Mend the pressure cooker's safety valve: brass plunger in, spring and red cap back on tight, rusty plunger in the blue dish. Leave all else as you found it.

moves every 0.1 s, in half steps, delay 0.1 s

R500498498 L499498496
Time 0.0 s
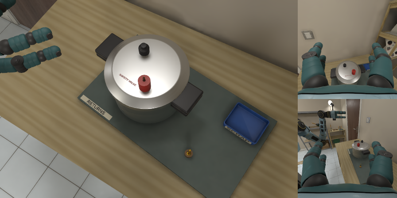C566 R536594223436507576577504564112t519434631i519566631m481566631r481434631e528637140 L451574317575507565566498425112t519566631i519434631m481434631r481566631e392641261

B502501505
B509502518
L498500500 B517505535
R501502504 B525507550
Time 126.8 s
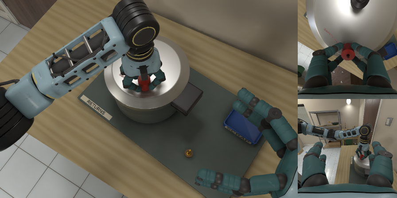C566 R522593277414507551551504586112t519434631i519566631m481566631r481434631e542637196 L489649330500600500598500519014t519515631i519485631m481485631r481515631e425612291

Lt500495500i500504500m500505500r500499500
Lt500494500i500504501m500505500
Lt500494500i500502501m500506500
Lt499493499i500499500m500506499
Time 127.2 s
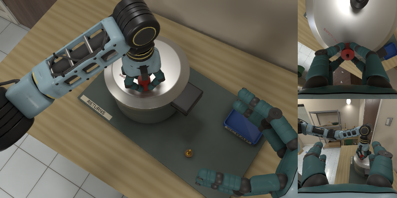C566 R522593277414507551551504586112t519434631i519566631m481566631r481434631e542637196 L489649330500600500598500519007t519511632i519488631m481489632r481514632e425612291

Lt499495498i500502499r500498499
Lt499493497i500509497m500509496r500491497
Lt499489494i500516493m500515492r500485493
Lt499486493i500519491m500520490r500481492
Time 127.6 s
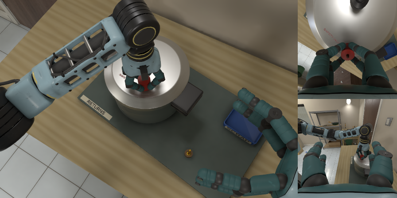C566 R522594277414507551551504586112t519434631i519566631m481566631r481434631e542637196 L489650330500600500598500519003t519509632i519490631m481491631r481512631e425612291

Lr500482492
Lt499491496i500512495m500513494r500488495
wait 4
Lt499495498i500507497m500507496r500493497
Lt499503499i500498499m500498499r500500499
Lt499509500i500492500m500492500r500506500
Lt499509500i500491500m500491500r500506500
Lt499508500i500492501m500491500r500506501
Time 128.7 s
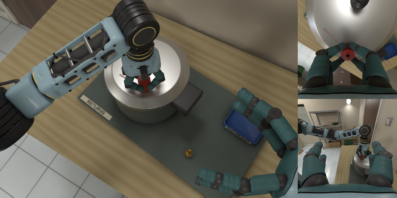C566 R522593277414507551551504586112t519434631i519566631m481566631r481434631e542637196 L489650330500600500598500519011t519514631i519487630m481487631r481515630e425612291

Li500496501m500496500
Lt500501500i500499500m500499500r500501500
Lt500499500m500501500
Lt500498500
hold
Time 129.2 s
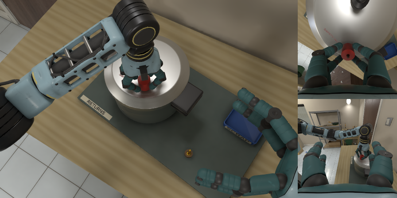C566 R522593277414507551551504586112t519434631i519566631m481566631r481434631e542637196 L489649330500600500598500519020t518518631i519482631m481482631r481518631e425612291

hold
Lt500495500i500504500m500504500r500496500
hold
Lt500495500i500504500m500504500r500496500
Lt500501500i500504500m500504500r500496500
Li500504500m500504500r500496500
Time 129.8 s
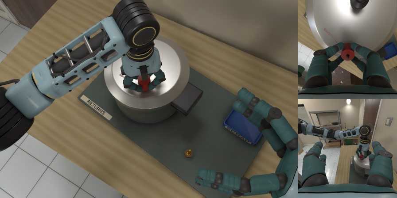C566 R522593277414507551551504586112t519434631i519566631m481566631r481434631e542637196 L489649330500600500598500519012t518515631i519487631m481487631r481514631e425612291

Li500504500m500505500r500501500
Li500505500m500499500r500501500
Lt500499499i500501499m500501499r500498499
Lt500494498i500506497m500507497r500489496
Lt500491497i500511495m500513495r500484494
Li500511495r500487495
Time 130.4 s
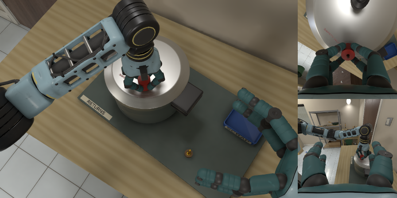C566 R522594277414507551551504586112t519434631i519566631m481566631r481434631e542637196 L489650330500600500598500519007t518513630i519490630m481490630r481512630e425612291

Lr500488495
Li500511495
Lt500494498m500510495
Lm500511495r500488495
Li500511495
Li500512495r500487495
Lt500494497m500512494r500487494
Li500512494r500486494
Lt500495498i500510495m500510495r500488495
Lt499500500i500503498m500502499r500495498
Lt499505502i500494501m500494501r500504500
Lt499507501i500491501m500491501r500507500
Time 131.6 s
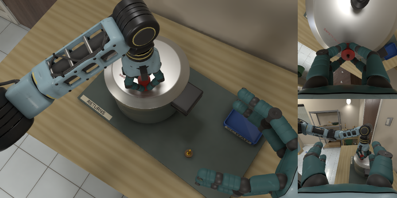C566 R522593277414507551551504586112t519434631i519566631m481566631r481434631e542637196 L489650330500600500598500519005t519512630i519490630m481491630r481512631e425612291

Lt500507501i500491501m500491501
Lt500505501m500492501r500506501
Lt500501500i500498500m500497500r500502500
Lt500499500
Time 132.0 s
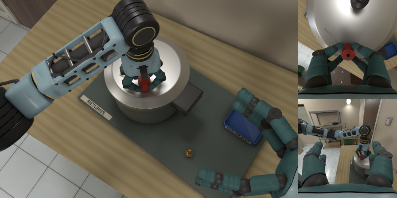C566 R522593277414507551551504586112t519434631i519566631m481566631r481434631e542637196 L489649330500600500598500519022t519519631i519481631m481481631r481519631e425612291

Lm500501500r500499500
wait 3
Lt500495500i500505500m500505500r500495500
hold
Lt500495500i500505500m500505500
Lt500495500i500505500m500505500r500495500
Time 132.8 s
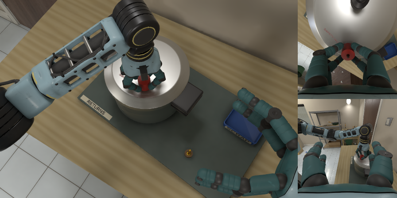C566 R522593277414507551551504586112t519434631i519566631m481566631r481434631e542637196 L489650330500600500598500519013t519514631i519485631m481485631r481515631e425612291

Lt500495500i500505500m500505500r500501500
Lt500494500i500505500m500505500r500501500
Lt500493500i500499500m500506500
Lt500492499i500499500m500506500
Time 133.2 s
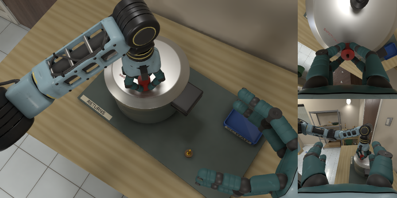C566 R522593277414507551551504586112t519434631i519566631m481566631r481434631e542637196 L489649330500600500598500519006t519511632i519489632m481489632r481515631e425612291

Lt500496498i500503499m500503499r500498499
Lt499493496i500510496m500509495r500491497
L496500498t499489494i500517493m500516492r500485494
Lt499486493i500519491m500519490r500482492
